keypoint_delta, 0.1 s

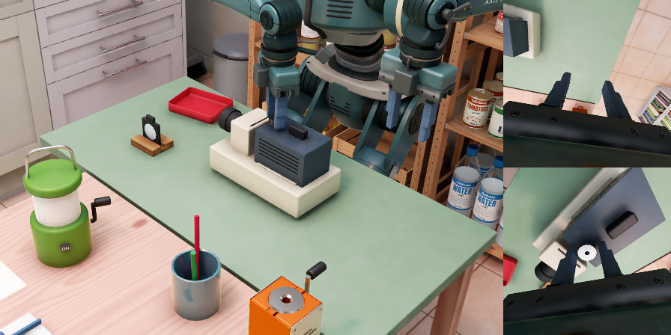R 66 698 1199, 0 100 -1, 30 -1 -95, 35. L 272 592 995, 0 100 0, 73 0 -68, 50. Base. Camera 854, 1 56 83, 100 -3 0

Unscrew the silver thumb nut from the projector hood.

R500500500526500501473500498 L500500500500500500500500500 B500500500
